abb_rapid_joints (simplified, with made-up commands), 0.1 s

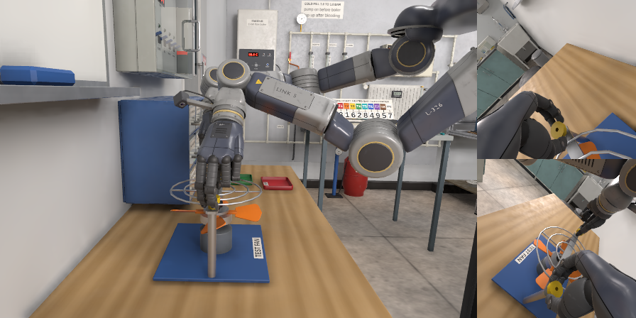R joints 27 75 -80 52 108 -79 -78, 572 -113 167, 1 0 -100, -13 99 0, 19, tips 16 31 124, 23 63 125, 6 66 125, -10 43 56, -22 41 51. L joints -33 53 20 59 -55 -108 83, 573 124 166, 1 -1 -100, -15 -99 1, 20, tips 14 -29 124, 24 -64 125, 6 -65 125, -10 -43 56, -22 -41 51. Torso joints 535. Base. Camera 522 693 359, 1 -98 -21, -100 -1 2
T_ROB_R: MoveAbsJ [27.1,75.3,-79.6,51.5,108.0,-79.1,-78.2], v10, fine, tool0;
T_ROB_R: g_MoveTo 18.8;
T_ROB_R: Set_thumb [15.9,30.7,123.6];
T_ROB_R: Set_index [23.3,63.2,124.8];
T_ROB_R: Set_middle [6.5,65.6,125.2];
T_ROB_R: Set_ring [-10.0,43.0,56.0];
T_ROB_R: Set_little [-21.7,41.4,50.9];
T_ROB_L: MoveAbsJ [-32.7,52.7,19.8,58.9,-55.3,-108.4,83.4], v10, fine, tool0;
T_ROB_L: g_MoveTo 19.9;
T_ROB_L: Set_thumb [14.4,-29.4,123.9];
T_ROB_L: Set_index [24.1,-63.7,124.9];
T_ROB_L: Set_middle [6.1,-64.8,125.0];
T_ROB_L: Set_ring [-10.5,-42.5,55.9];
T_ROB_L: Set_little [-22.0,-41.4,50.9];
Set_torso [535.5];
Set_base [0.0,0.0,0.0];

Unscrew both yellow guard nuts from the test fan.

T_ROB_R: MoveAbsJ [14.9,78.2,-77.8,31.4,109.0,-95.7,-104.5], v1000, fine, tool0;
T_ROB_R: g_MoveTo 3.6;
T_ROB_R: Set_thumb [16.1,48.7,117.6];
T_ROB_R: Set_index [21.6,52.7,120.9];
T_ROB_R: Set_middle [6.0,52.0,120.0];
T_ROB_R: Set_ring [-10.1,43.3,55.7];
T_ROB_R: Set_little [-21.1,40.6,51.7];
T_ROB_L: MoveAbsJ [-29.9,63.1,24.6,40.3,-57.8,-115.2,107.6], v800, fine, tool0;
T_ROB_L: g_MoveTo 5.0;
T_ROB_L: Set_thumb [18.3,-48.3,118.0];
T_ROB_L: Set_index [22.2,-53.9,121.9];
T_ROB_L: Set_middle [6.0,-53.8,121.1];
T_ROB_L: Set_ring [-10.7,-42.8,55.8];
T_ROB_L: Set_little [-21.4,-41.2,51.3];
Set_base [0.1,0.0,0.0];
